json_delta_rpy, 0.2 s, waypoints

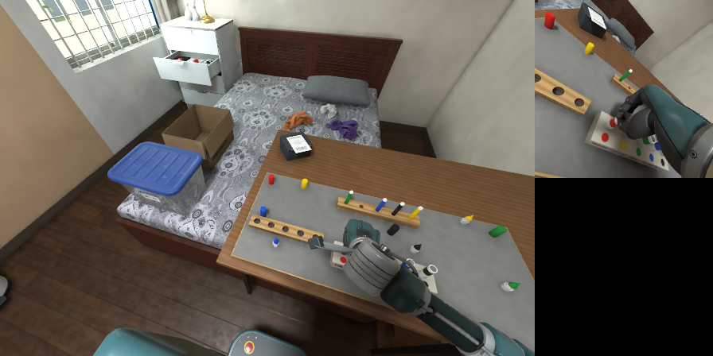R 423 -123 890, 13 -7 -99, 99 -7 14, 1, tips 13 39 123, 23 50 124, 6 59 125, -10 43 56, -22 42 50. Base. Camera 122 22 1446, 63 20 -75, 31 -95 0

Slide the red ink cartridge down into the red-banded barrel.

{"arm": {"position": {"x": -1.7, "y": -2.8, "z": -4.3}, "rotation": {"roll": -0.2, "pitch": 0.9, "yaw": 0.0}, "grip": 0.00, "thumb": {"thumb_x": 1.0, "thumb_y": 4.0, "thumb_z": -1.0}, "index": {"index_x": 0.0, "index_y": -1.0, "index_z": 0.0}, "middle": {"middle_x": 0.0, "middle_y": -3.0, "middle_z": -1.0}, "ring": {"ring_x": -0.2, "ring_y": -0.5, "ring_z": 0.1}, "little": {"little_x": 0.5, "little_y": -0.2, "little_z": 0.1}}, "base": {"forward": -0.2, "left": -0.2, "turn_left": 0.0}}
